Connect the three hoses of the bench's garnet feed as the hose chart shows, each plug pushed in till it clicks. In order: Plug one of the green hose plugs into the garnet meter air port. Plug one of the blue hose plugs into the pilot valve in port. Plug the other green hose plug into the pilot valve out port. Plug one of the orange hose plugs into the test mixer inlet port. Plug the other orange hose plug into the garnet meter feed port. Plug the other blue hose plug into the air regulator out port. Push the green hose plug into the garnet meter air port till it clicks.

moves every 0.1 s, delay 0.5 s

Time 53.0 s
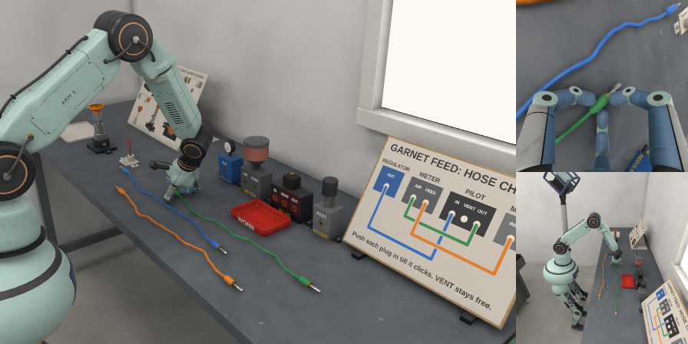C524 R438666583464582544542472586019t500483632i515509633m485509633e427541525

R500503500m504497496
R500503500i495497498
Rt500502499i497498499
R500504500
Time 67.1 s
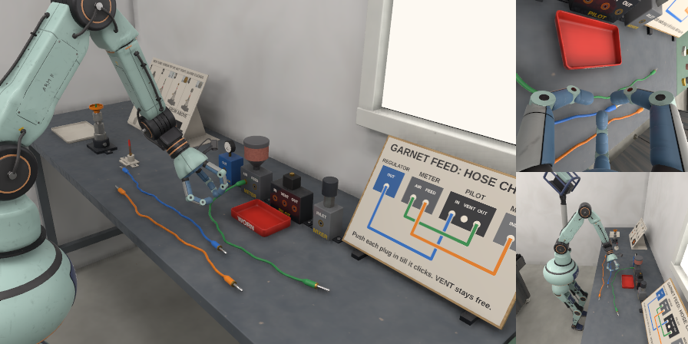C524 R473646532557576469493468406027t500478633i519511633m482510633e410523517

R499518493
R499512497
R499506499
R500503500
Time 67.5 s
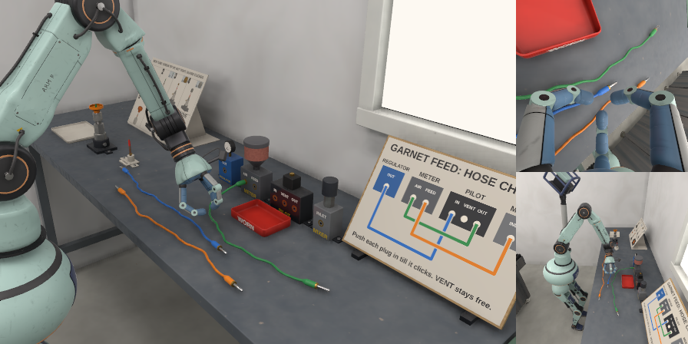C524 R471650519541581459467471410027t500478633i519511633m482510633e415524515

hold
hold
R500500500
hold
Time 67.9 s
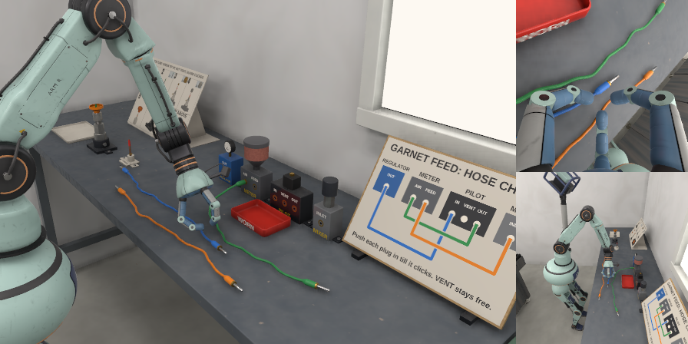C524 R471657515538582457463471412027t500478633i519511633m482510633e419528517

hold
R501502499500502500500
R502505497500504500500
R502507495500506500500
R502508494500506500500
R503508495500504500500
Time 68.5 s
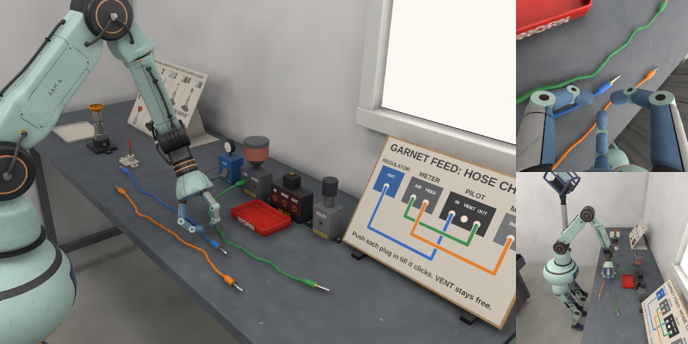C524 R471657516538582457463471412027t500478633i519511633m482510633e419528517

R502508497500502500500
R501509499
R500509500
R500507500
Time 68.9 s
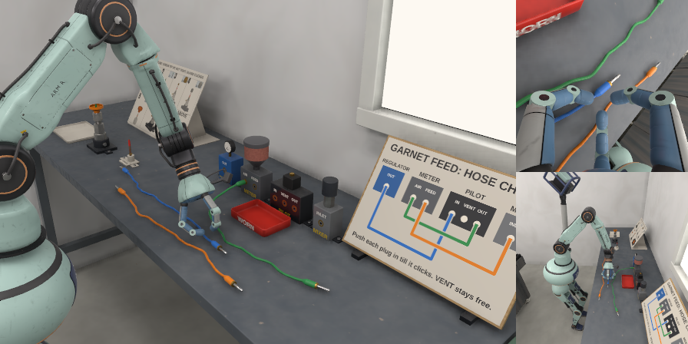C524 R471660514535582454456471415027t500478633i519511633m482510633e421530518

R500506500
R501504499
R502503498
R504502495
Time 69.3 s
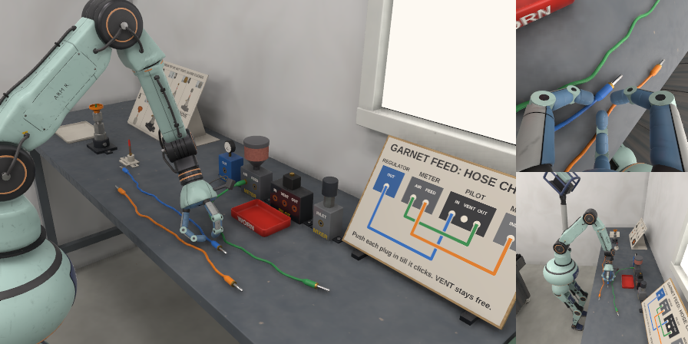C524 R472664513534582454455471416027t500478633i519511633m482510633e424533519

R506502493
R507502492
R506501493
R505502495
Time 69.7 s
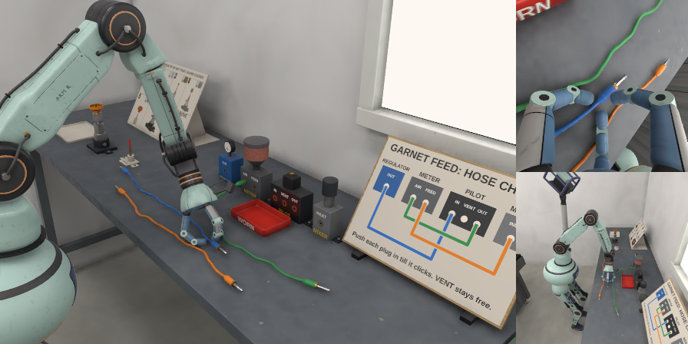C524 R472666513534582454455471416027t500478632i519511633m482510633e425534520

R503503496t500500501
R502503497
R501503498499501500500t500505501i495497500m504498500
hold
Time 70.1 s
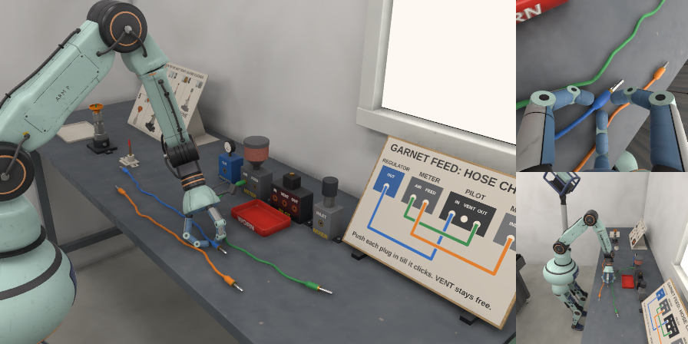C524 R474666510534582454455472415027t500479632i519511633m482510633e426534518

R501504498t500505500m504498500
Rt500504500i495497500m504497500
Rt500504500i495497500m504497500
Rt500501500i499500500m501498500
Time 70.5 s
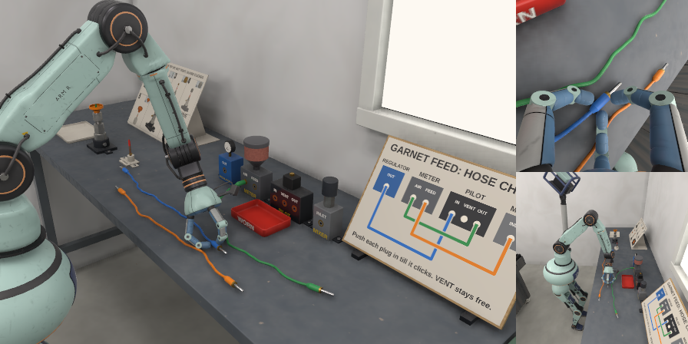C524 R475666510534582455455472415025t500480633i518510633m482510633e426534518

Rt500500499i497498498m502498498
Rt500502497i495497496m504497496
Rt500502498
Ri495498498m503498498
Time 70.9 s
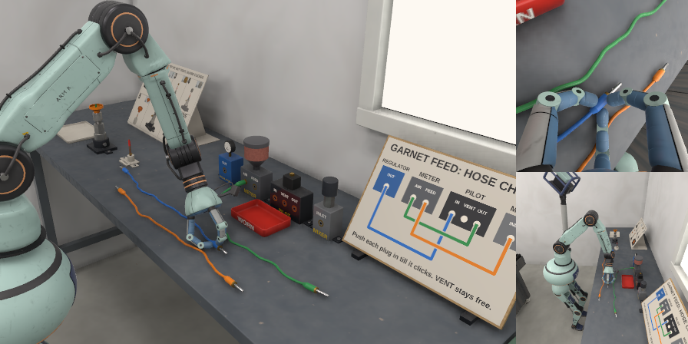C524 R475666509534582454454472416015t500485633i514508633m487508633e427535518

R500503499m503497497
hold
hold
hold
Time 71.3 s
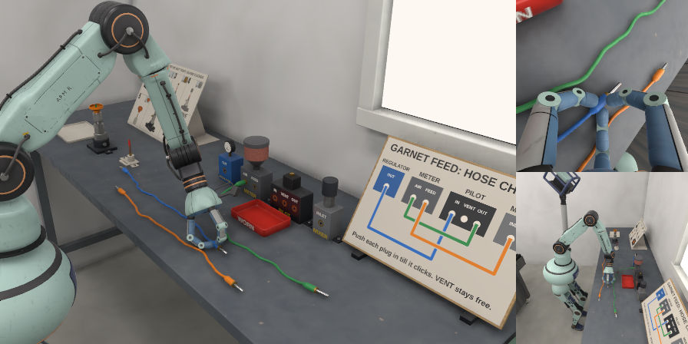C524 R475666509534582454454472416013t500485632i512507631m488508632e427535518

Rt500503498i498499500m504496497
R500499499
R500494499
R500489500i498499500
R500486500i500500501
R500484500
R500484500
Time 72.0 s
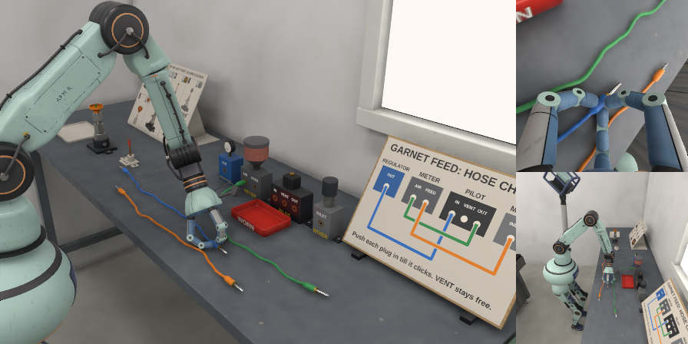C524 R475666509534582454454472416012t500485632i511506630m488508632e427535518

R500490500m503495497
hold
hold
hold
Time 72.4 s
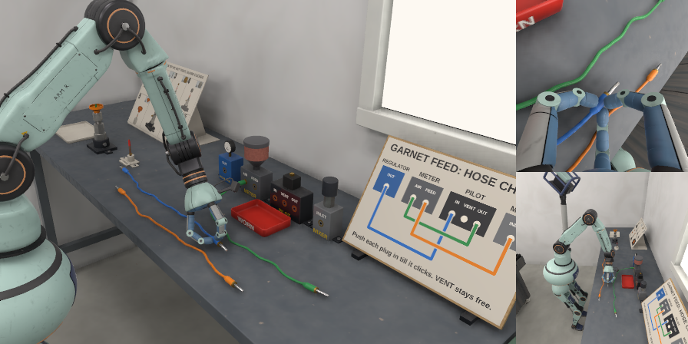C524 R475661509534582454454471416012t500485632i510506631m488508632e424531516

hold
hold
hold
R501494501498497498500t500505497i499498500m505494495
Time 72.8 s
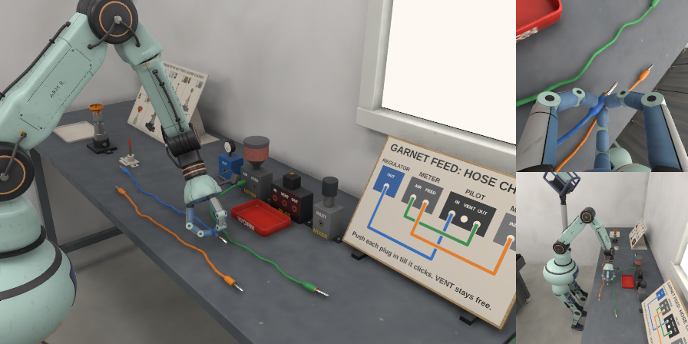C524 R475658509534582454454471416012t500485632i511506631m488508632e422529515

R502487503495494496500m505493495
R502479506492491493500i498498499
R504473508490488489500t500505496
R505469510489486487500
R506470511489484487500t500506496i498499499m507493494
R508473512491482488500t500507495i497498499m508492493
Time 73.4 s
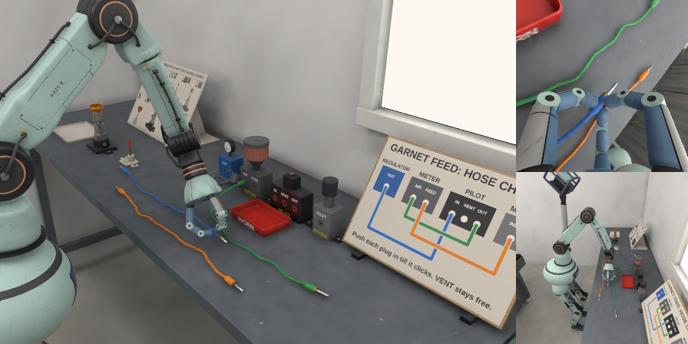C524 R476656509537580453456470415012t500485632i511506631m488508632e421528515

R509476513493481489500t500508495i496498498m509491492
R509480514495480490500
R510484515496479491500t500507495i499499500m508492493
R511489516498478494500t500508495i498499500m509491492
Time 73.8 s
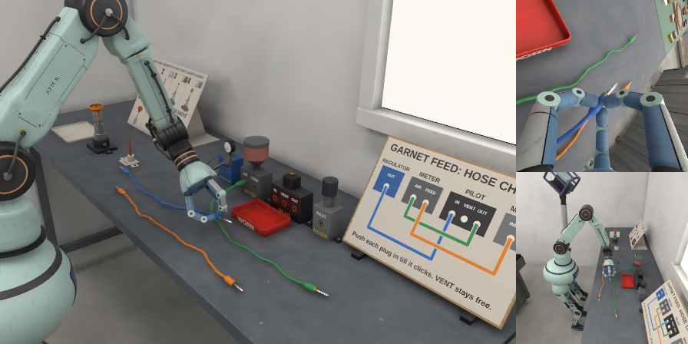C524 R478644513558565451467464413011t500485632i510505631m487507632e414524517

R512493516499477496500i500500501m508491493
R512497517500476498500t500508494i499499500m509491491
R512500518501476500500m509490491
R512502518500476501500
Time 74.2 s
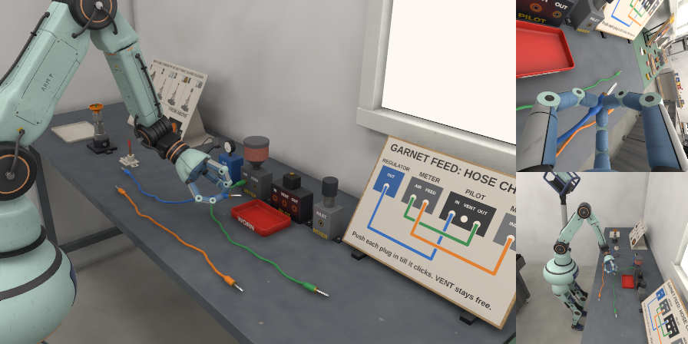C524 R483633519579550466487459410010t500485632i509504630m487507632e410522515

R512506516500477503500i500499500
R512510516499477506500
R511514515498478508500
R509520514497479511500i500500501
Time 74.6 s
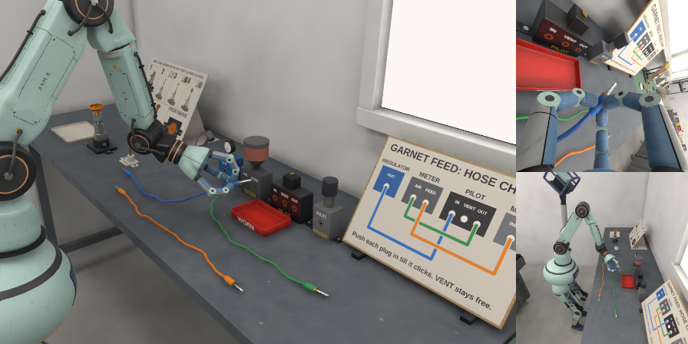C524 R488631528589546495517458411010t500485632i508504630m487507632e412520511

R508526512495481513500
R508530509493484514500
R507532508492486514500
R506531507492490511500i501500502
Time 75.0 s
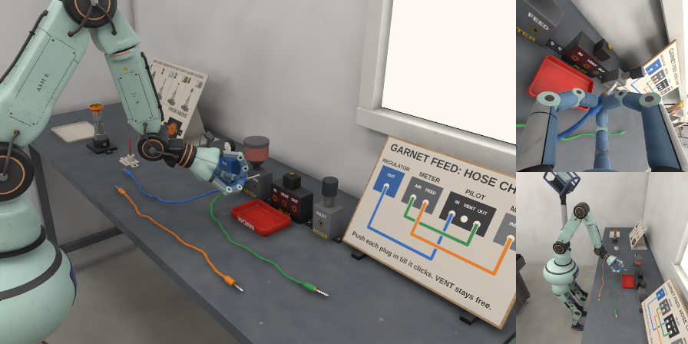C524 R493634536583551524548459423010t500485632i509504630m487507632e417521505

R506527506494493508500
R504520505497495505500
R503512502
R501506501t500505496i501500500m506493494
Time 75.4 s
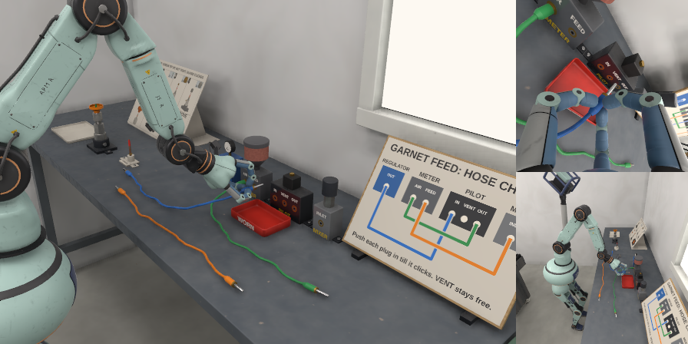C524 R496646542563567538573464442010t500485632i509505631m487507632e424525504

R500503501
R500501501499500500500t500506495m507493494
hold
hold
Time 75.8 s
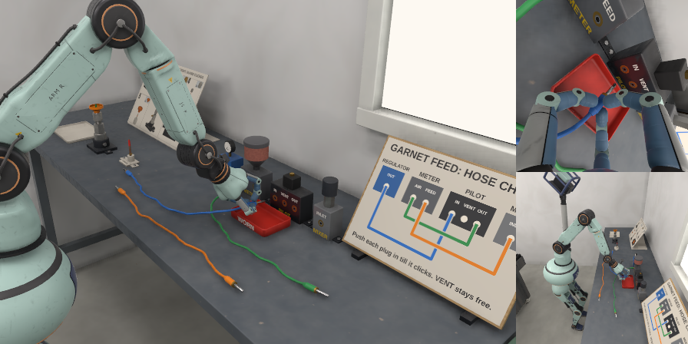C524 R498656544552576539582468452011t500485632i510505632m487507632e430531506

hold
R504500503502498499500
R508500506503497497500
R509500507503497496500
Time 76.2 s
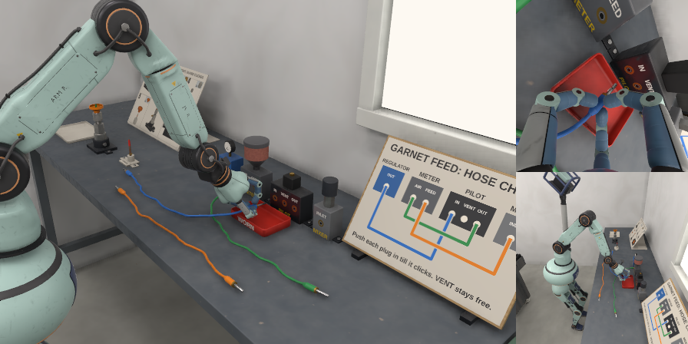C524 R498658545552576538582468452012t500485632i511505632m487507632e430532506

R509500507503497496500
R509499507503498497500
R509499507502499498500
R507500505
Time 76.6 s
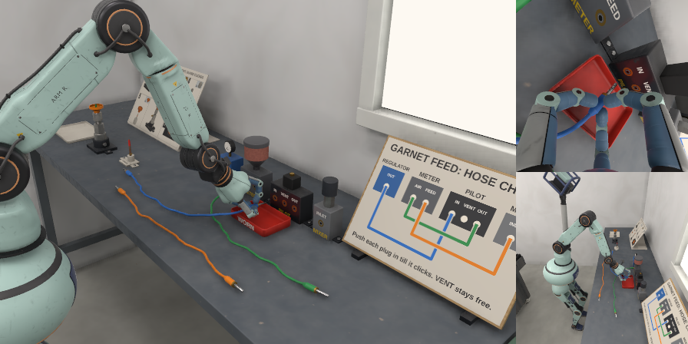C524 R500658546553574541582468453012t500485632i511505632m487507632e432533506

R504501503500499499500
R502500502
R502500502500500500500
R502500502
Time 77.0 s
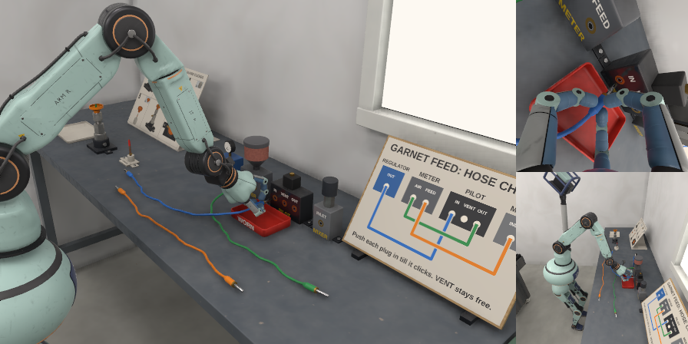C524 R504657549555570545582466454012t500485632i511505632m487507632e434535507

R502500502
hold
hold
hold
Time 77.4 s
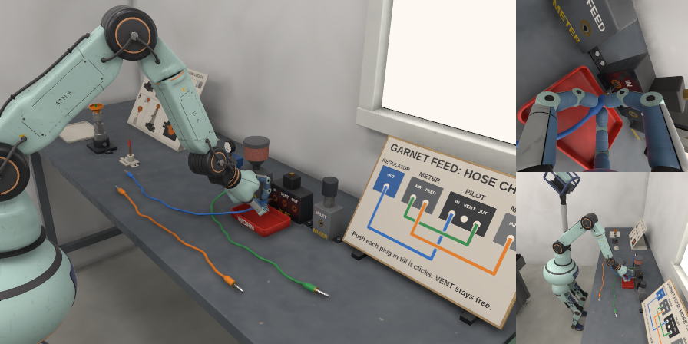C524 R505657550555570546582465455012t500485632i511505632m487507632e434536507

hold
R502500501t500510494i494497497m511490490
R503500502t500515489i488493490m517487483
R503500503i486492490m518486482
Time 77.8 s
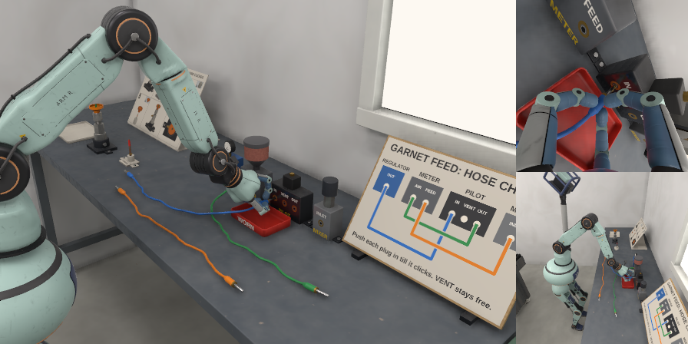C524 R506658551555570545582465455012t500485632i511505632m487507632e434536507

R503500503i489493492
R504500503i494496498
R506500504t499515488i496498500m518486481
R507500505t499517486m520485479
R507500506t499518485i496498500m521485477
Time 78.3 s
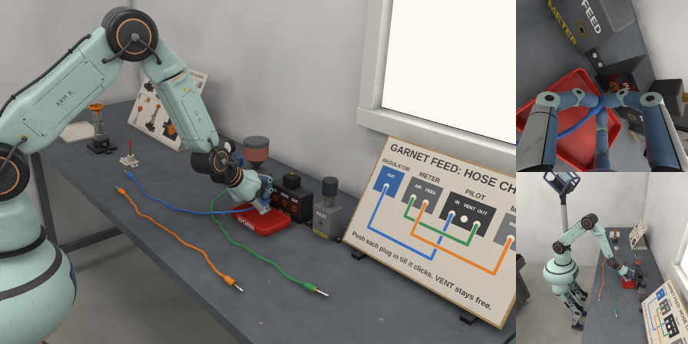C524 R507657551555570546582465455010t500485632i508504629m487507632e435537508

R505501505t499517485i496498501m521485478
R504500503t499513490i498499502m516488485
R503500502501500499500t500505497i499499501m506495496
R500501500t500499500i501500500m499500500
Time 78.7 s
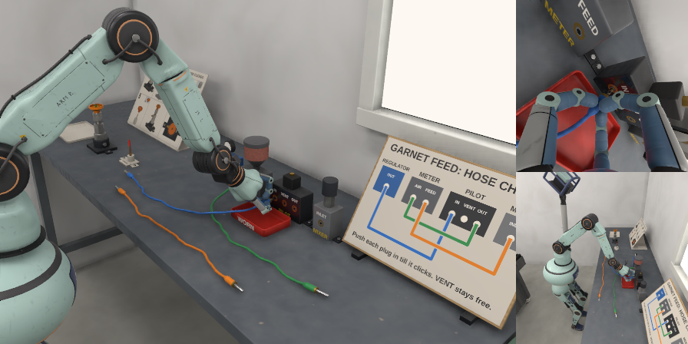C524 R508657552555570545582465455007t500485632i505502626m486506632e435537508

R497503498504500495500t500497500i503502500m497502500
R495505495507500491500t500494500i505503501m496503500
R494506494508501490500t500493500i510506504m494504500
R495505495507501491500t500496500i511507505m497503500
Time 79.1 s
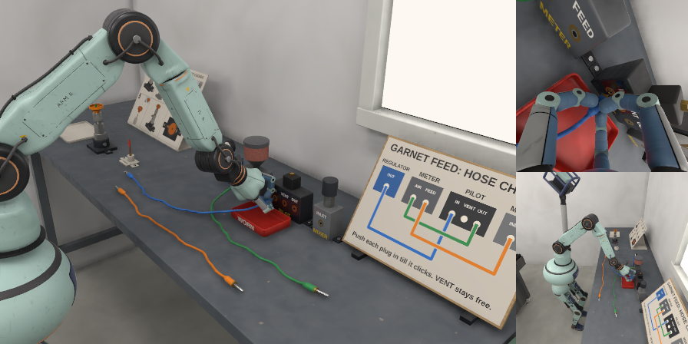C524 R509657553555570545582465455007t500485632i504502626m486506632e435538508

R496504496504500494500t500499500i511507505m499501500
R498502497502500497500t500501500
R499501498502500498500i502501501m501500500
Ri499499500
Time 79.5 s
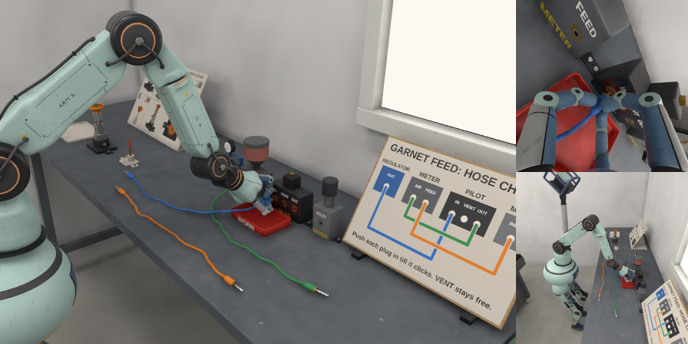C524 R508658552561562550579461452016t500481632i509504627m483508632e438540508

R500501500i498499500
hold
hold
R499500500t500504500i496498500m504498500
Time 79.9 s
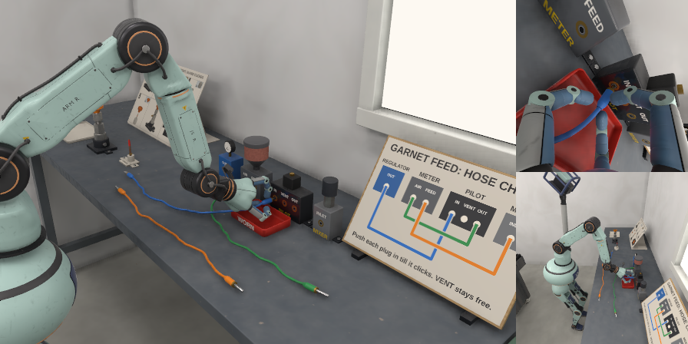C524 R506659551565554553576458450028t500479632i520511632m481510632e440543508

R498501500499501499500i496498500
Rt500504500i496498500
Rt500504500i500500499m504498500
Ri500500499m504498500
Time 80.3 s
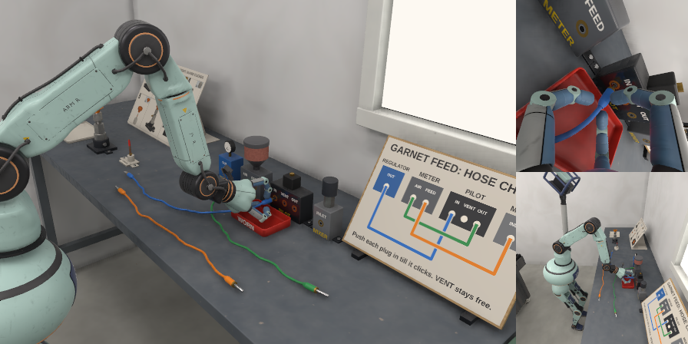C524 R506659551566553554575458449026t500479632i519510632m482511632e440543508

Rt500504500m504498500
R500500500t500504500m504497500
R501499500t500504500m504497500
R501498501t500504500m504497500
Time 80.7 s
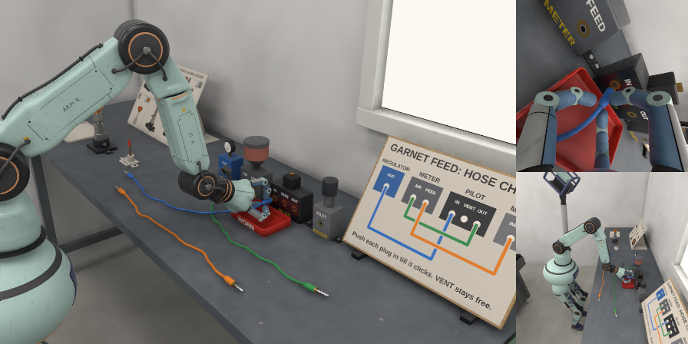C524 R506659551566553553575457449019t500483632i517510633m485509632e440543509

R501497501t500499500m501500500
R502498502t500508494i488492492m511494490
R504499503t500518486i476486480m523487477
R506500505t500524479i471483470m529484466
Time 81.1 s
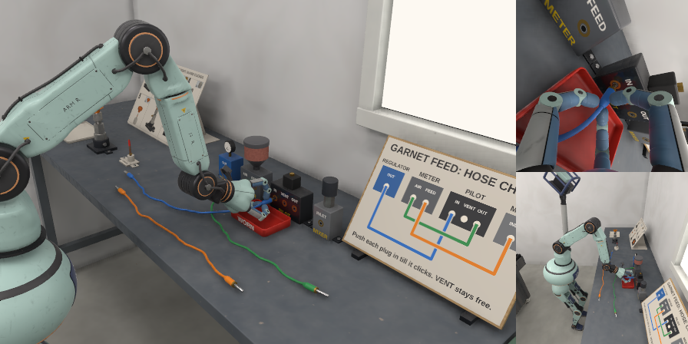C524 R506659551566553553575457449013t500488632i517510633m490506632e440543509

R508500506
R510500508
R512500510i472483473
R513500511i473484475m529485467
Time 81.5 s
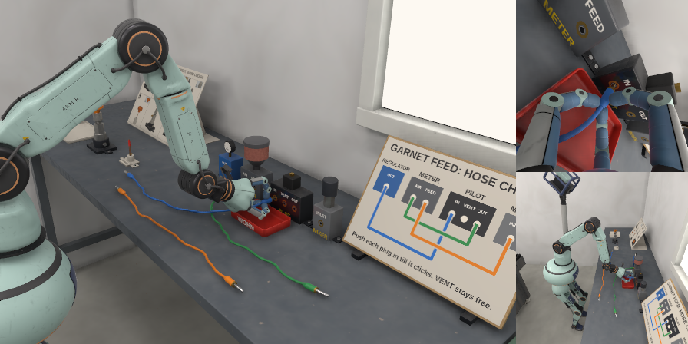C524 R506659551566553553575457449010t500489632i516509631m491504632e439543509

R512500510
R509500507i476486481
hold
R505499504
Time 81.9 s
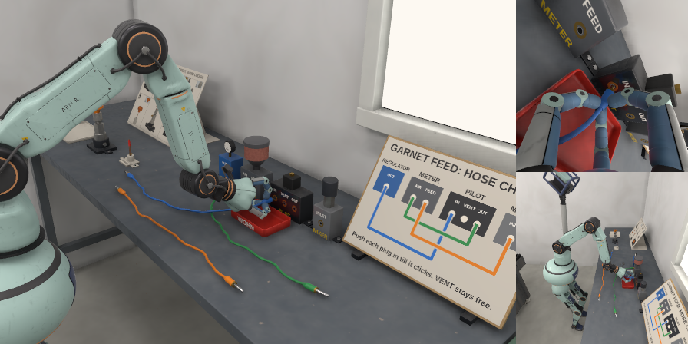C524 R507659552566553553575457449009t500489632i514509628m490503632e439544509

R501499501
R499500499
R498500498
R498500498m530485464
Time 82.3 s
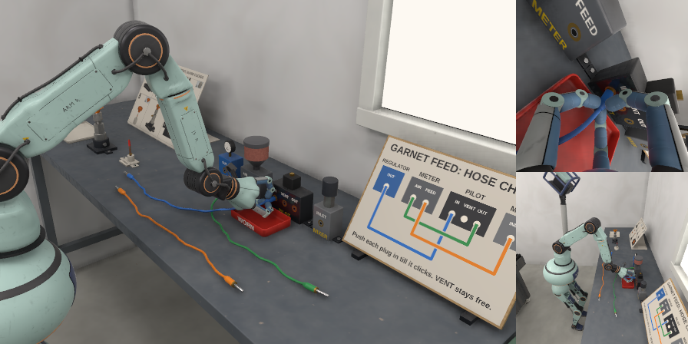C524 R509659553566553552575457449007t500489632i512507625m490503632e440544510

Rt500522480i477486482m529486468
Rt500524477i475485478m530485463
hold
Rt500524477i475485478m530485463
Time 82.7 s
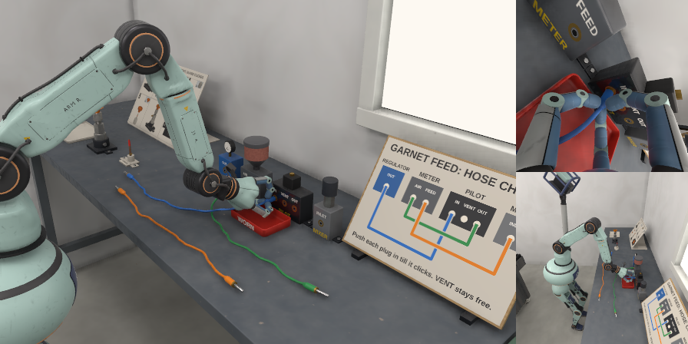C524 R508659553567553553575457449007t500490633i512508627m490503633e440544510

R499500499t500517484i481488486m523488474
R499499499t500501495i494496499m507498491
R499493494499502499500t500490501i505502505m493506499
R501486486499504498500t500488501i507504506m491508499
R509480473497509497500t500489500i509505505m489508501
R518479463495513496500i505503502m494504501
R525481455495517496500t500503495i501501500
R528483448494520496500t500516491
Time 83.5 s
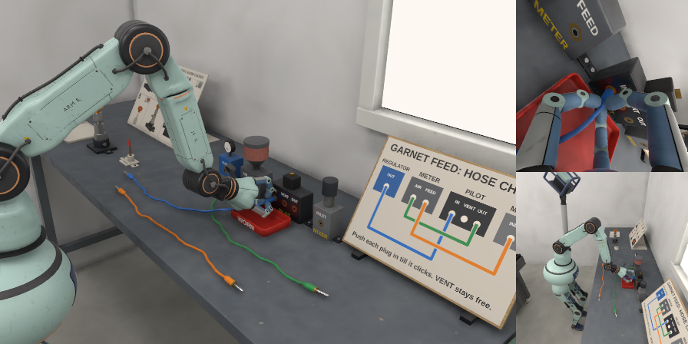C524 R508658552567553552574457449008t500488633i512507628m490504633e439543509

R531486440492522497500t500533487
R532490434491523497500t500551484
R530492427490523498500t500572480
R522495438490521500500t500525489
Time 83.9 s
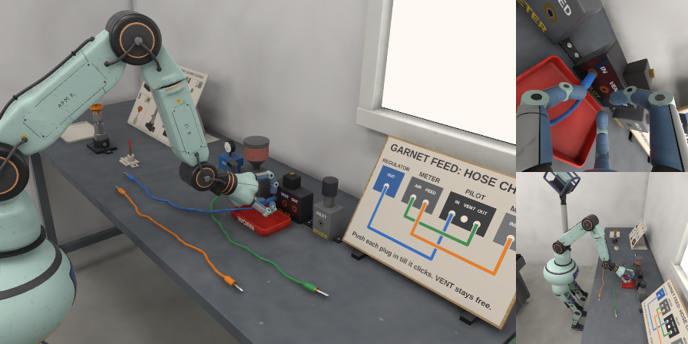C524 R512650542576552540565451441044t500455640i519511633m481511632e435536506

R511495450492522502500t500498504
R506497453495523504500t500490509
R503499454498522505500t500492506
R500502454501522507500
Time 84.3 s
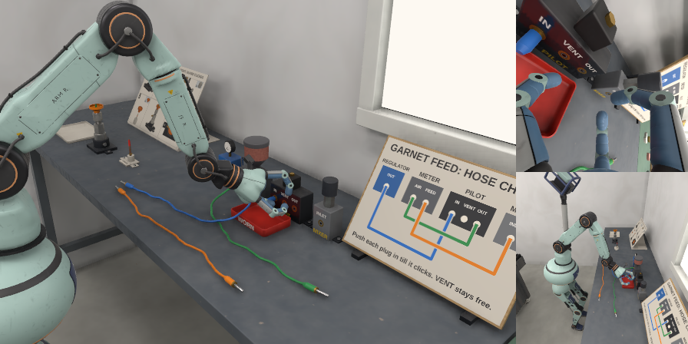C524 R524644518585552510542446427030t500475632i519511633m481511632e435533500

R496503460503522508500
R493504468505521509500t500499501
R493506475508519509500
R494508480511518508500
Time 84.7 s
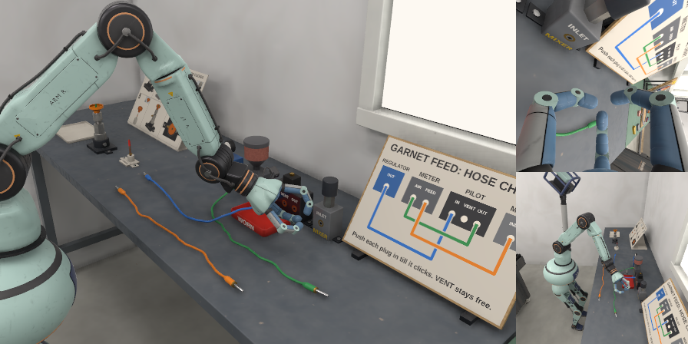C524 R528643494581556480520442421026t500481631i519511633m481511632e435533497

R496511486513516506500
R498514493514514505500
R499519497512511504500
R500521499509507502500
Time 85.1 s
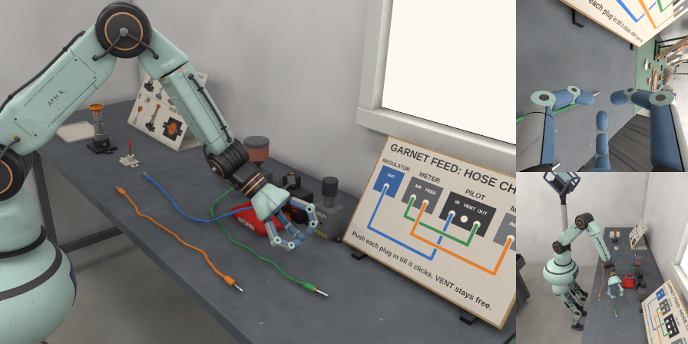C524 R526644478564566461501448414028t500479633i519511633m481511632e436532494

R500517499505504501500
R500512500
R500507500
R500503500
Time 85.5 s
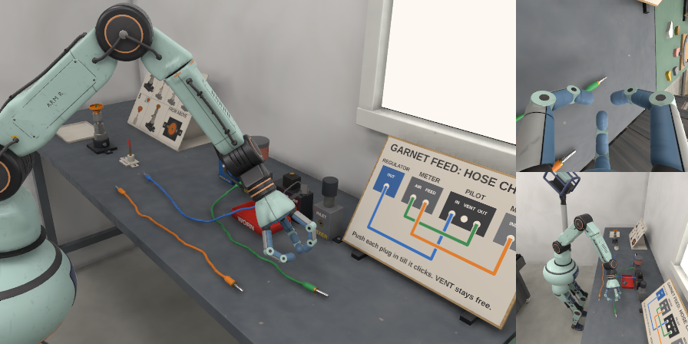C524 R524650473549579462485465407028t500478633i519511633m481511632e439535490

hold
hold
R502503499500502500500
R505506496501503500500
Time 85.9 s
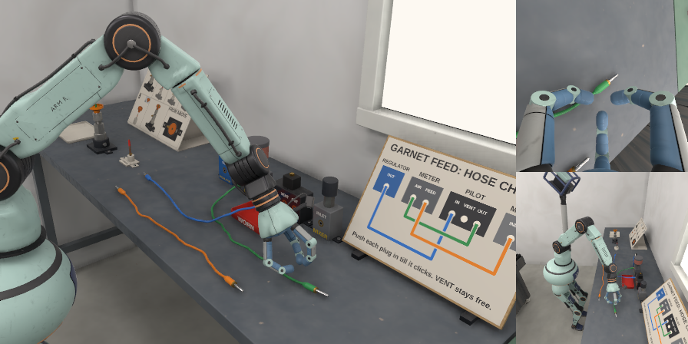C524 R524657472546582465480471406028t500478633i519511633m481511632e441538490

R508508494501504500500
R510509492500504500500
R510509491500503500500
R509510492
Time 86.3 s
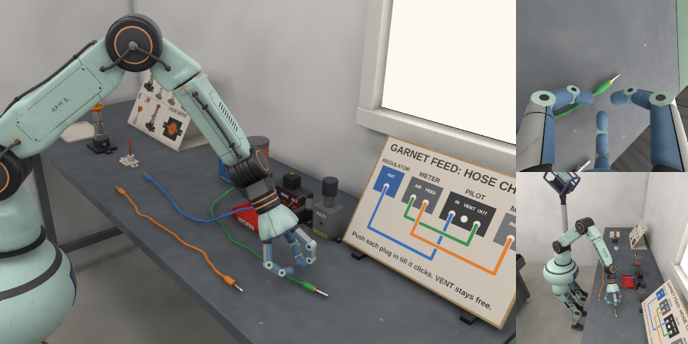C524 R524657472546582465480471406028t500478633i519511633m481511632e442538490

R507511494
R504513497
R502511499
R500509500
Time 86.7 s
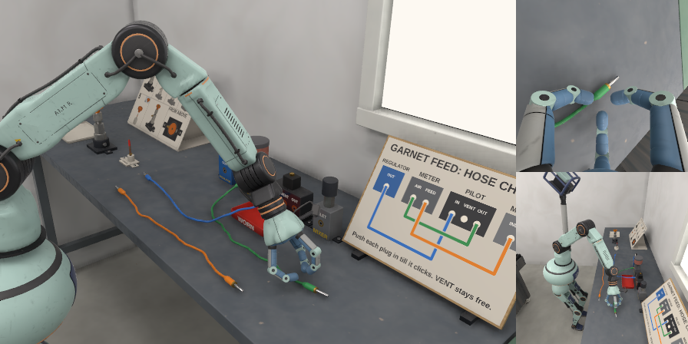C524 R528661469543582463475472408028t500478633i519511633m481511632e446543489

hold
R500507499t500504501i496497500m503497501
R500507499
Rt500504501i496497500
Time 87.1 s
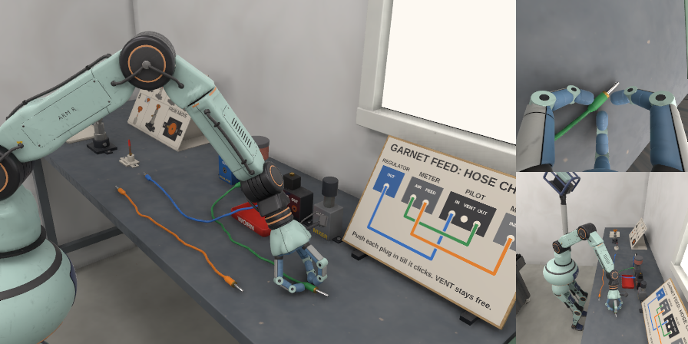C524 R530666467543582463474472408027t500479632i519511633m481511632e448547488

Rt500504501i495497500m503496500
Rt500504501m503496500
Rt500504500i499500500m503496500
Rt500499500i499499500m500498500
